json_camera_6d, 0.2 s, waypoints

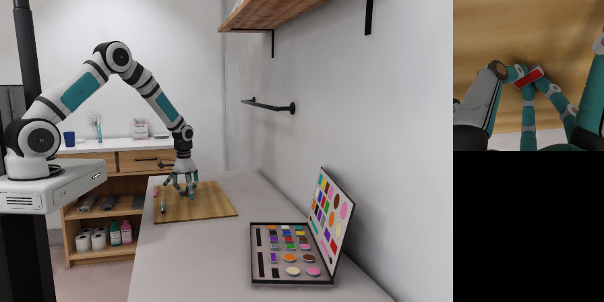R -174 172 1412, 2 98 20, 78 -14 60, 17, tips 0 -16 148, 113 -37 129, 10 14 147, -10 14 147, -109 -36 132. Base. Camera 474, -2 -98 -20
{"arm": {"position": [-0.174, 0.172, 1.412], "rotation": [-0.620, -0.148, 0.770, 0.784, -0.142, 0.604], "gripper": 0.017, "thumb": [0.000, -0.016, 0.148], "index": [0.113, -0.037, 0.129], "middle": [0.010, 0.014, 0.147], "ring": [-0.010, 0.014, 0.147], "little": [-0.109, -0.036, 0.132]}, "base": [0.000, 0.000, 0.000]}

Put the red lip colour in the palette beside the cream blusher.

{"arm": {"position": [-0.174, 0.172, 1.412], "rotation": [-0.620, -0.148, 0.770, 0.784, -0.142, 0.604], "gripper": 0.002, "thumb": [0.000, -0.013, 0.145], "index": [0.111, -0.036, 0.131], "middle": [0.009, 0.012, 0.145], "ring": [-0.009, 0.012, 0.145], "little": [-0.111, -0.036, 0.131]}, "base": [0.000, 0.000, 0.000]}
